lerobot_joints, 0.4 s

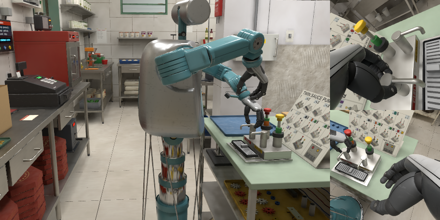R joints 96 107 -73 134 -63 77 -145, 257 -322 335, -35 43 -83, 94 13 -33, 40, tips 15 19 125, 21 74 125, 4 74 125. L joints 72 28 -93 118 35 -62 56, 390 -10 120, 2 -3 -100, -72 69 -3, 21, tips 15 -29 124, 24 -65 125, 5 -65 125. Torso joints 403. Base. Camera -54 -1414 529, 1 97 -23, 100 -1 0
{"right_j1.pos": 96.2, "right_j2.pos": 107.2, "right_j3.pos": -73.2, "right_j4.pos": 134.1, "right_j5.pos": -62.8, "right_j6.pos": 77.1, "right_j7.pos": -145.4, "right_grip.pos": 42, "right_thumb_x.pos": 15.2, "right_thumb_y.pos": 19.0, "right_thumb_z.pos": 124.6, "right_index_x.pos": 21.1, "right_index_y.pos": 74.4, "right_index_z.pos": 125.1, "right_middle_x.pos": 4.2, "right_middle_y.pos": 74.0, "right_middle_z.pos": 124.9, "left_j1.pos": 71.6, "left_j2.pos": 28.0, "left_j3.pos": -93.5, "left_j4.pos": 117.7, "left_j5.pos": 35.3, "left_j6.pos": -61.7, "left_j7.pos": 56.0, "left_grip.pos": 22, "left_thumb_x.pos": 15.3, "left_thumb_y.pos": -29.4, "left_thumb_z.pos": 124.0, "left_index_x.pos": 23.9, "left_index_y.pos": -65.0, "left_index_z.pos": 125.1, "left_middle_x.pos": 5.4, "left_middle_y.pos": -65.4, "left_middle_z.pos": 124.8, "t1.pos": 403.5, "forward.pos": 0.0, "left.pos": 0.0, "turn_left.pos": 0.0}

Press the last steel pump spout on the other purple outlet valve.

{"right_j1.pos": 96.2, "right_j2.pos": 107.2, "right_j3.pos": -73.1, "right_j4.pos": 134.0, "right_j5.pos": -62.8, "right_j6.pos": 77.2, "right_j7.pos": -145.4, "right_grip.pos": 42, "right_thumb_x.pos": 15.3, "right_thumb_y.pos": 19.1, "right_thumb_z.pos": 124.6, "right_index_x.pos": 21.1, "right_index_y.pos": 73.9, "right_index_z.pos": 125.2, "right_middle_x.pos": 4.1, "right_middle_y.pos": 73.6, "right_middle_z.pos": 124.2, "left_j1.pos": 71.1, "left_j2.pos": 28.1, "left_j3.pos": -93.4, "left_j4.pos": 117.7, "left_j5.pos": 34.8, "left_j6.pos": -61.7, "left_j7.pos": 55.9, "left_grip.pos": 6, "left_thumb_x.pos": 18.1, "left_thumb_y.pos": -57.3, "left_thumb_z.pos": 113.2, "left_index_x.pos": 21.7, "left_index_y.pos": -51.2, "left_index_z.pos": 120.4, "left_middle_x.pos": 5.3, "left_middle_y.pos": -52.2, "left_middle_z.pos": 119.7, "t1.pos": 403.0, "forward.pos": 0.0, "left.pos": -0.1, "turn_left.pos": 0.0}
